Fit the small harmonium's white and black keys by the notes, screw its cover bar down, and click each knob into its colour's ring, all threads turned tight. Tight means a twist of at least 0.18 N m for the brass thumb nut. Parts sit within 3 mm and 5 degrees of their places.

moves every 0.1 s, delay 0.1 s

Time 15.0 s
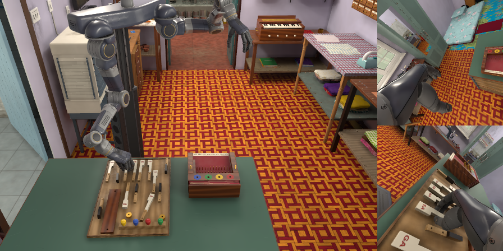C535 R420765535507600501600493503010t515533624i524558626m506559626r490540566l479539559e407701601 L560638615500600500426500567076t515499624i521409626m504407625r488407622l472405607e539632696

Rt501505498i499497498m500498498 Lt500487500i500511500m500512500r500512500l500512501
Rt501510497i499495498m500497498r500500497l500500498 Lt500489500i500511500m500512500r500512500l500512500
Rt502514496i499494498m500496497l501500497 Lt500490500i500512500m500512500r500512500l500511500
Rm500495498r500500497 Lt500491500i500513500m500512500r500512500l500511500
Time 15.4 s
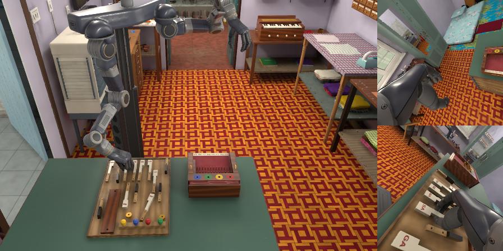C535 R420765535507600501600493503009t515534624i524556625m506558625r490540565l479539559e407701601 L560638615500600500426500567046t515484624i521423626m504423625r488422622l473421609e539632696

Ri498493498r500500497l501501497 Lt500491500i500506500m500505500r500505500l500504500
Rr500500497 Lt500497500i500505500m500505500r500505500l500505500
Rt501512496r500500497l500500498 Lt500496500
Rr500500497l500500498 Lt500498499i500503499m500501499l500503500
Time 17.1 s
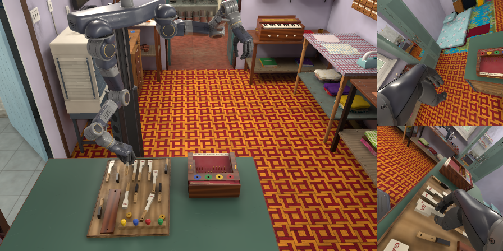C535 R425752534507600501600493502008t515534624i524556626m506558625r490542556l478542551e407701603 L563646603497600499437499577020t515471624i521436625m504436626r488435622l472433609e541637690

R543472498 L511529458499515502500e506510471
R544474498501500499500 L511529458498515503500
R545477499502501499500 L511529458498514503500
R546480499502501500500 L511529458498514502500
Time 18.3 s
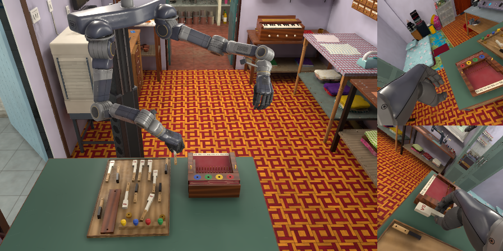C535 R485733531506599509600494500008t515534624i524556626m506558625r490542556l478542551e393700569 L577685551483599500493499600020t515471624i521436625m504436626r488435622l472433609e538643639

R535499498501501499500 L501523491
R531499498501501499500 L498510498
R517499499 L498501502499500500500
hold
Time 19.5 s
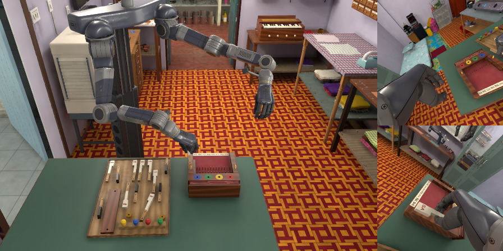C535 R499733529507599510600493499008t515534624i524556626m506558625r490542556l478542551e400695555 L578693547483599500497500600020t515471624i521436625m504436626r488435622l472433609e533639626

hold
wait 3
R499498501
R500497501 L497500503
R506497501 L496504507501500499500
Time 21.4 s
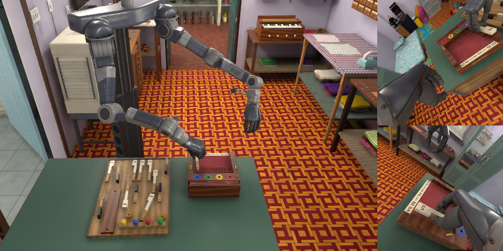C535 R509741529507599511600493498008t515534624i524556626m506558625r490542556l478542551e407692551 L573728568494599512504488599020t515471624i521436625m504436626r488435622l472433609e533664648

hold
hold
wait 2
R500499501 L498498501
L497497502
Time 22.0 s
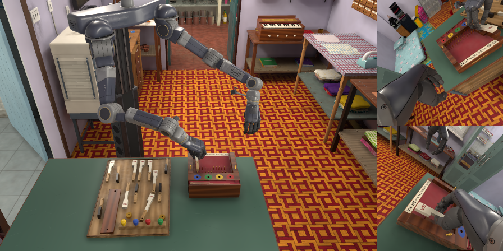C535 R509741530507599511600493498008t515534624i524556626m506558625r490542556l478542551e407693551 L573729568494599512504488599020t515471624i521436625m504436626r488435622l472433609e533665647

hold
R499499501
hold
R499499501
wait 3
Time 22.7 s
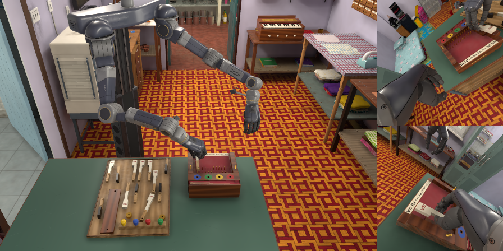C535 R509741530507599511600493498008t515534624i524556626m506558625r490542556l478542551e407692551 L573729568494599512504488599020t515471624i521436625m504436626r488435622l472433609e533665648

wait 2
R499501500502502500500t503512496r500501499
R499503500504504499500
R499504501503504499500
R499504500502503499500
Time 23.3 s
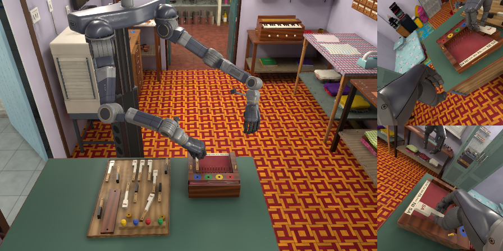C535 R509742530508599514600493494008t515534624i524556626m506557625r490543556l478542551e407693552 L573729568494599512504488599020t515471624i521436625m504436626r488435622l472433609e533665648

R499503500
R499503500
R499503501
R499504501
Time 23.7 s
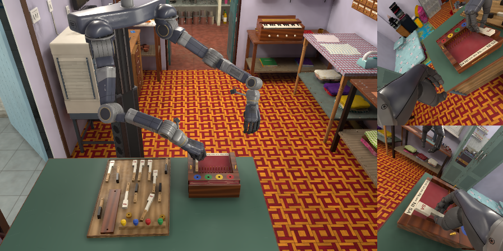C535 R509744530509598515599492492008t515534624i524556626m506557625r490543556l478542551e407693553 L573729568494599512504488599020t515471624i521436625m504436626r488435622l472433609e533665648

R499504501
R499504501
hold
hold
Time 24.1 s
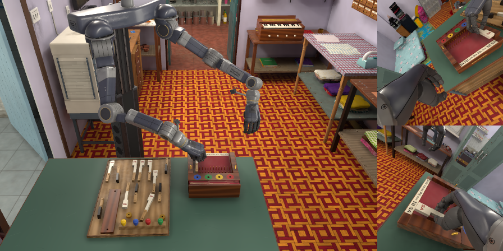C535 R509746530509598515599492492007t515535624i524556626m506557625r490543556l478542551e408693553 L573729568494599512504488599020t515471624i521436625m504436626r488435622l472433609e533665648

Rt501512497
hold
hold
hold
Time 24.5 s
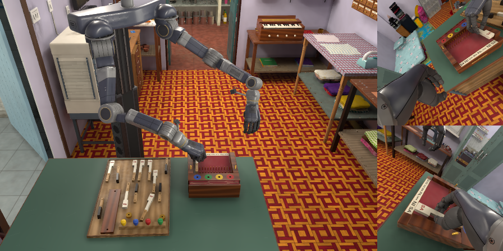C535 R509746530509598515599492492008t515534624i524556626m506557625r490543556l478542551e408693553 L573729568494599512504488599020t515471624i521436625m504436626r488435622l472433609e533665648

hold
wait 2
R499496500
R499492500
R499491500
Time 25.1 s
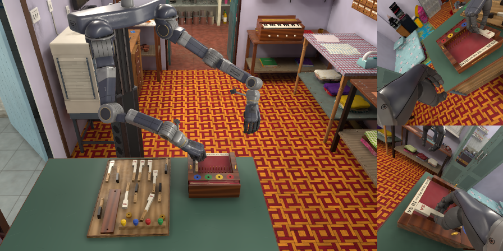C535 R509745530509598515599492492008t515534624i524556626m506557625r490543556l478542551e407693553 L573729568494599512504488599020t515471624i521436625m504436626r488435622l472433609e533665648

R499492501
R499495501
hold
hold
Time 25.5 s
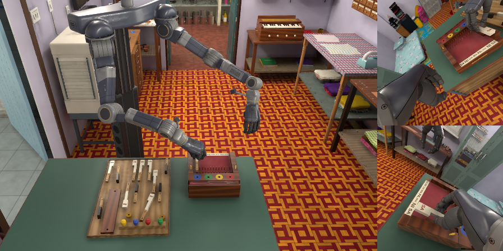C535 R509743530509598515599492492008t515535624i524556626m506557625r490543556l478542551e407693553 L573729568494599512504488599020t515471624i521436625m504436626r488435622l472433609e533665648

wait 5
R499499500501499500500
R499499499502498500500
R499500499503498500500
hold
R499501500
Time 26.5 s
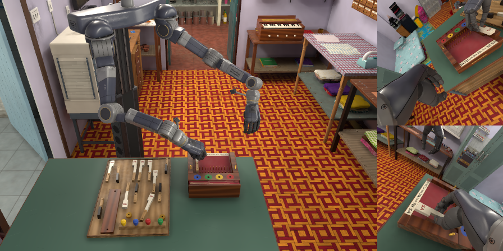C535 R509743530509598518600492494008t515535624i524556626m506557625r490543556l478542551e408692551 L573729568494599512504488599020t515471624i521436625m504436626r488435622l472433609e533665648

R499503501
R499504501
R499504501
R499504500
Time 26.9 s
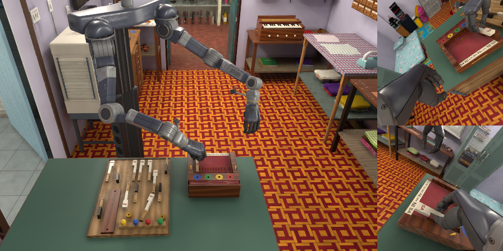C535 R509744530509598519600492494008t515535624i524556626m506557625r490543556l478542551e408692552 L573729568494599512504488599020t515471624i521436625m504436626r488435622l472433609e533665648

R499504500
hold
hold
hold
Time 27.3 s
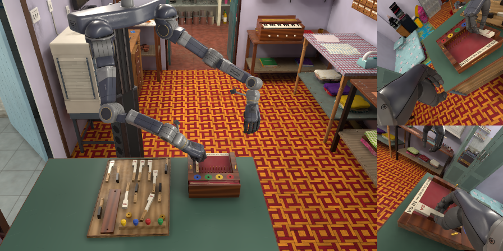C535 R509746530509598519600492494008t515535624i524556626m506557625r490543556l478542551e409692552 L573729568494599512504488599020t515471624i521436625m504436626r488435622l472433609e533665648

R498500500t500506498i500496498m500498499
Rt499500500i500499500m500499500
R499500501t500498500i500502500m500501500
R499498501t500498500i499503500m500503500
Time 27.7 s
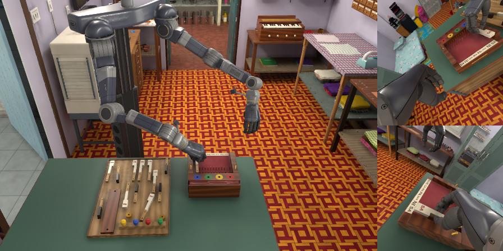C535 R509746530509598519600492494010t515533625i524557626m506558626r490543556l478542551e409693552 L573729568494599512504488599020t515471624i521436625m504436626r488435622l472433609e533665648

R499491500t500497500i499504500m500504500e499497494
R498482500t500495500i500508500m500505500r500499502l500499501 Le503496497
R494473501t500498500i500506500r500497503l500498504
R488468502i500503500r500498506l500499503
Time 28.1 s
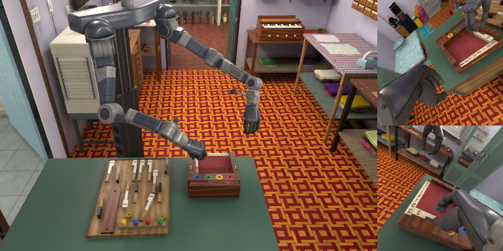C535 R509741529509598519600492494019t515529625i523563626m506563625r490542557l478541552e408692551 L573729568494599512504488599020t515471624i521436625m504436626r488435622l472433609e533664648

R472476503498499500500m500501500r500499504l501499505
R455488503496498500500
R447497504496498500500i500499499r500500502l501499504 L498499501
R445502504496498501500r500500502l500500502
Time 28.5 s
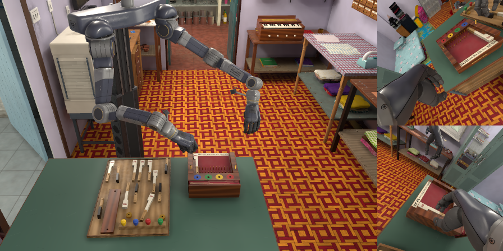C535 R495732530509599515600492496020t515529625i523565626m506564625r490540562l479539557e399696557 L573729568494599512504488599020t515471624i521436625m504436626r488435622l472433609e533664648

R446507504495498501500r500500502l500500502
R447512504495498501500r500500502
R449518504496498501500r500500502
R450523503496498501500r500500502
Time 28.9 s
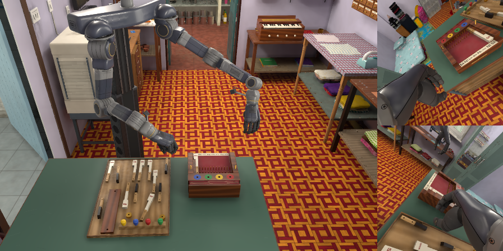C535 R472736532508599508600492498020t515529625i523564625m506564625r490540565l479539560e393702580 L573729568494599512504488599020t515471624i521436625m504436626r488435622l472433609e533664648

R453527503496498501500
R456528504497498501500
R463525503497498501500
R472521502498498501500
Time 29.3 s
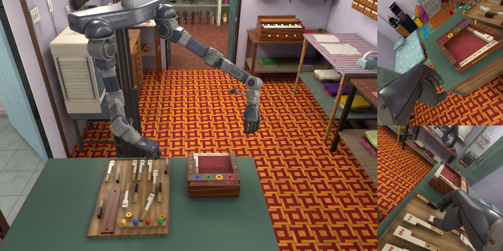C535 R452747534508600502600492501020t515529625i523564625m506564625r490540566l479539560e402701601 L573729568494599512504488599020t515471624i521436625m504436626r488435622l472433609e533664648

R481514502499499501500
R488508502
R492505501
R495503501499499500500
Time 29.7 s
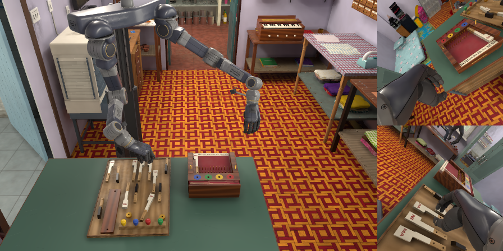C535 R445752534507600501600493502020t515529625i523564625m506564625r490540566l479539560e405701605 L573729568494599512504488599020t515471624i521436625m504436626r488435622l472433609e533664648

R497501500
R498500500500500500500
hold
R499500501
hold
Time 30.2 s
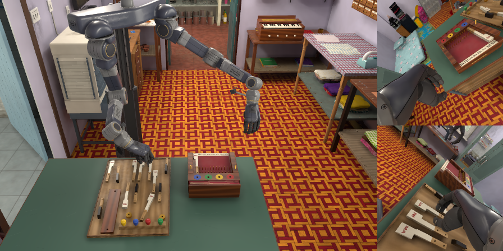C535 R444753534507600500600493503020t515529625i523564625m506564625r490540566l479539560e406700605 L573729568494599512504488599020t515471624i521436625m504436626r488435622l472433609e533664648

hold
R494505501
R488510501
R487511500
R489511500
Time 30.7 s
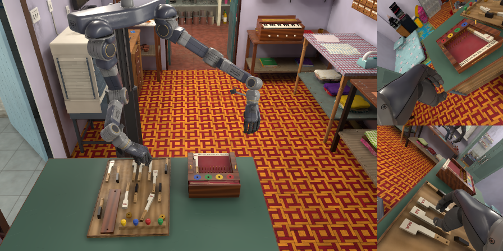C535 R441756534507600500600493503020t515529625i523564625m506564625r490540566l479539560e406700605 L573729568494599512504488599020t515471624i521436625m504436626r488435622l472433609e533664648

R493511500
R497512501
R499511501
R499508501
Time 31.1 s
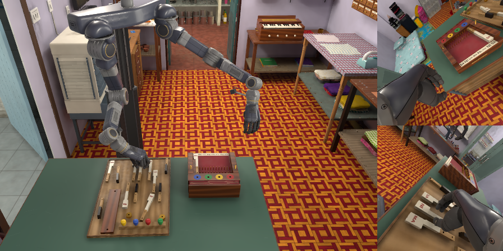C535 R439761535507600501600493503020t515529625i523564625m506564625r490540566l479539560e406700605 L573729568494599512504488599020t515471624i521436625m504436626r488435622l472433609e533664648

R499505500
R500503500
R501503500e503500499
R501503501e503500499
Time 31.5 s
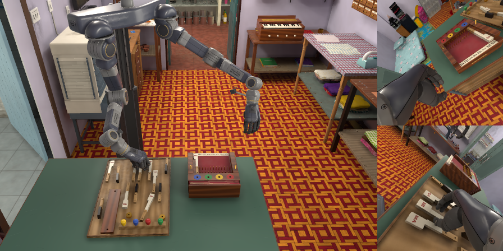C535 R439764534507600500600493503020t515529625i523564625m506564625r490540566l479539560e406701604 L573729568494599512504488599020t515471624i521436625m504436626r488435622l472433609e533664648

hold
R500500501
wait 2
Rt500506500i500496500m500495500
hold
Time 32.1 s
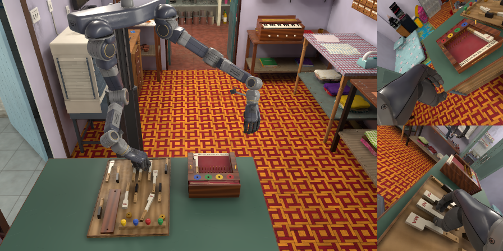C535 R440764535507600500600493503020t515529625i523564625m506564625r490540566l479539560e407701604 L573729568494599512504488599020t515471624i521436625m504436626r488435622l472433609e533664648

Rt500506500i500496500m500495500
Rt500506500i500496500m500494500
Rt500501499i500496500m500499499
R499500500t500503499i500499500m500498499
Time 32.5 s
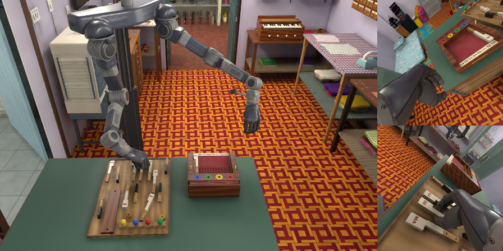C535 R440764535507600500600493503010t515535625i523560625m506559626r490540566l479539560e407701604 L573729568494599512504488599020t515471624i521436625m504436626r488435622l472433609e533664648

Rt501509497i500498499m500497498r500500499l500500499
Rt502514496i499497498m499494498r500500497l500500497
R499499501t502514495i499495498m499493497l501500497
R499497501t501513496r500500497
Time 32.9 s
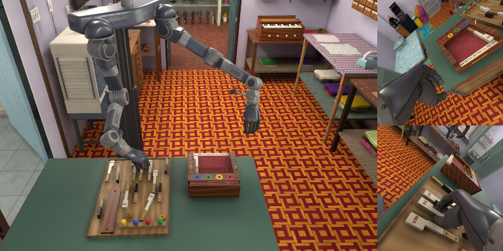C535 R440764535507600500600493503008t515536624i524559625m507559625r490540565l479539558e407701604 L573729568494599512504488599020t515471624i521436625m504436626r488435622l472433609e533664648

R499493500t501512496i499494498r500500497l501501498
R500486500l500500498
R503477501r500500497l500500498
R509469501r500500497l500500498
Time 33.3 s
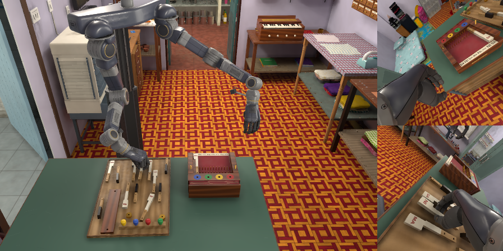C535 R440761534507600500600493503008t515537624i523559625m506559625r490540561l479540555e407700604 L573729568494599512504488599020t515471624i521436625m504436626r488435622l472433609e533664648

R520465500
R532466499500501500500r500501497l500501498
R540468499
R543470498
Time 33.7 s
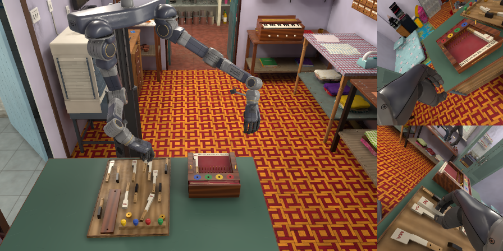C535 R449747534507600500600493502008t515537624i523559625m506559625r490540558l479540553e405701604 L573729568494599512504488599020t515471624i521436625m504436626r488435622l472433609e533664648

R545473498t500512496r499501499l500501499
R547478499500501499500
R549484499
R550490499500501499500r500502499e489493436
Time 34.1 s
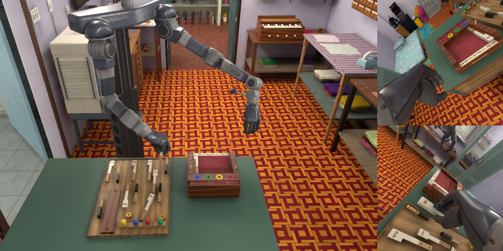C535 R469735532506600500600494501008t515537624i523559625m506559625r490542556l478541552e395703589 L573729568494599512504488599020t515471624i521436625m504436626r488435622l472433609e533664648

R551494498500502499500
R552497498
R552499498
R551500498500501499500
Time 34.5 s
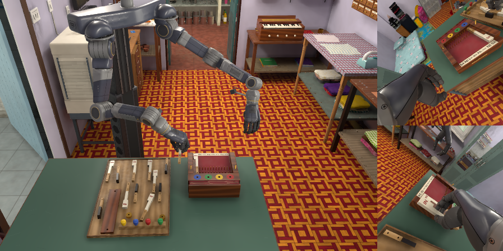C535 R492732531506600500600494500007t515537624i523559625m506559625r490543556l478542551e395698563 L573729568494599512504488599020t515471624i521436625m504436626r488435622l472433609e533664648

R543503498
R529508499
R516514499499501499500
R507517498
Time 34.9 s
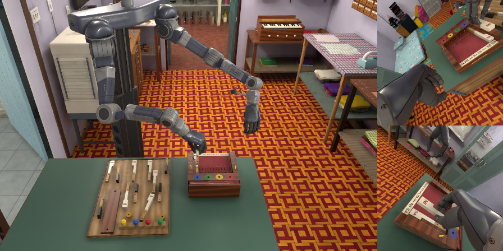C535 R510734530506600501600494500007t515537624i523559625m506559625r490543556l478542551e407692550 L573729568494599512504488599020t515471624i521436625m504436626r488435622l472433609e533664648

R501517499
R499516500
R499512500
R499505500
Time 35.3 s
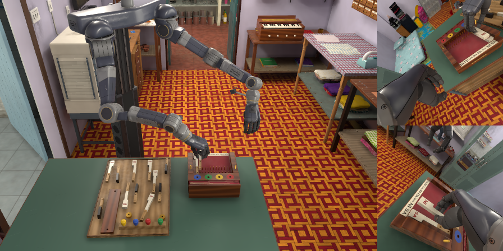C535 R513742530506600500600494499007t515537624i523559625m506559625r490543556l478542551e409692550 L573729568494599512504488599020t515471624i521436625m504436626r488435622l472433609e533664648

hold
hold
hold
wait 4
R498501501500499499500
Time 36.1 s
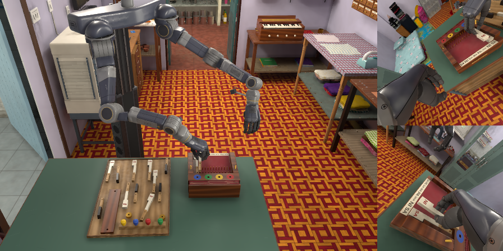C535 R513743530507600500600493499007t515537624i523559625m506559625r490543556l478542551e409692551 L573729568494599512504488599020t515471624i521436625m504436626r488435622l472433609e533664648

R498502501499498498500
R498503500499498498500
R498503500500498498500
R498503501
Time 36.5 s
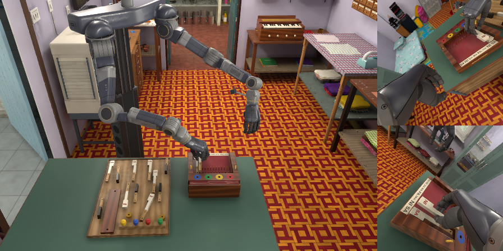C535 R512745530509600499600491502007t515537624i523559625m506559625r490543556l478542551e408693551 L573729568494599512504488599020t515471624i521436625m504436626r488435622l472433609e533664648

R499503501500500500500
R499503500
R499503500
R499503501
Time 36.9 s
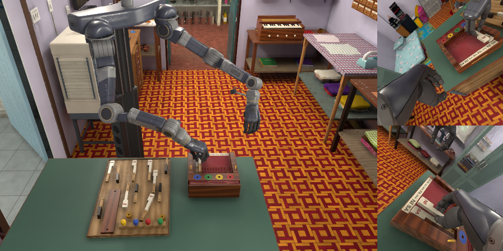C535 R512746530509600499600491502007t515537624i523559625m506559625r490543556l478542551e408693552 L573729568494599512504488599020t515471624i521436625m504436626r488435622l472433609e533664648

R499503501
R498502500500499500500
R498500500500498500500
Rt500511497i499493498
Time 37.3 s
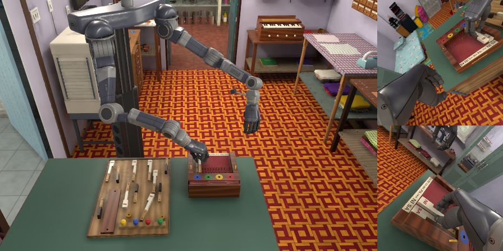C535 R512748530509600499600491503007t515537624i523559625m506559625r490543556l478542551e408693552 L573729568494599512504488599020t515471624i521436625m504436626r488435622l472433609e533664648

hold
hold
Rt500506498i500497499m500497499
R498501501t500500499i500501500m500501500
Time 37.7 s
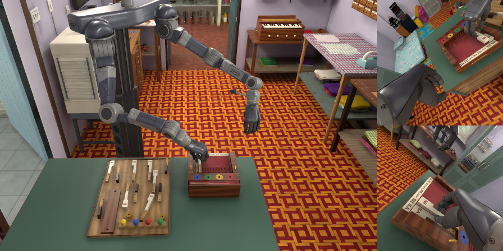C535 R512748530509600499600491504008t515536625i523559625m506558625r490543556l478542551e408693552 L573729568494599512504488599020t515471624i521436625m504436626r488435622l472433609e533664648

Rt500499500i500502500m500502500
R499499501t500497500i500503500m500503500
R499492501t500496500i500503500m500503500
R499484500t500494500i500504500m500504500r500499502l500499502
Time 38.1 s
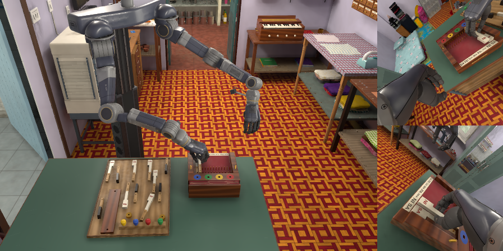C535 R512747530509600500600491504013t515534624i524562625m506561626r490543556l478542551e408693552 L573729568494599512504488599020t515471624i521436625m504436626r488435622l472433609e533664648

R497473499i500501500m500502500r500496503l500499504e497496493
R493466499r500499505l500499503e495496492
R480471494r500499503l501499505
R465482488r500501505
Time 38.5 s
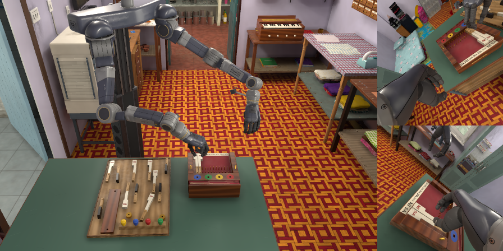C535 R510735529509600499599491504020t515530624i524564625m506564626r490541560l478540555e406692550 L573729568494599512504488599020t515471624i521436625m504436626r488435622l472433609e533664648

R456492485500500501500i500501500l501499503
R452499484l500500502
R451507483501500501500r500500502
R453513484l500500501
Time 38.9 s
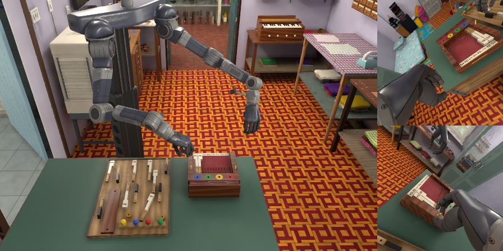C535 R491733523509600499600491503020t515529624i524564625m506564626r490541564l478539559e396696557 L573729568494599512504488599020t515471624i521436625m504436626r488435622l472433609e533664648

R455519485r500499501e485506519
R457523485500500501500r500499501
R460527486
R465528488500501501500
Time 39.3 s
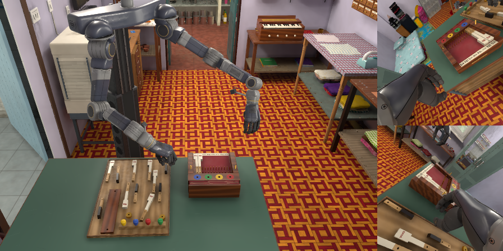C535 R471742516508600500600492503020t515529624i524565625m506564626r490540566l478539560e389699567 L573729568494599512504488599020t515471624i521436625m504436626r488435622l472433609e533664648

R472523491
R479517493500500501500
R486511495
R491507498
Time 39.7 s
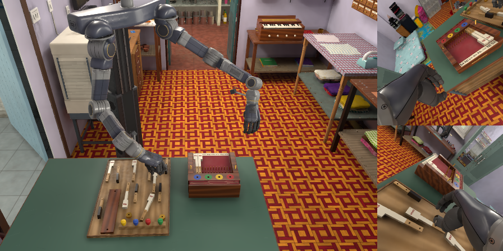C535 R460751512508600500600492502020t515529624i524565625m506564626r490540566l478539560e388700572 L573729568494599512504488599020t515471624i521436625m504436626r488435622l472433609e533664648

R494504499
R496502500
hold
R499500501
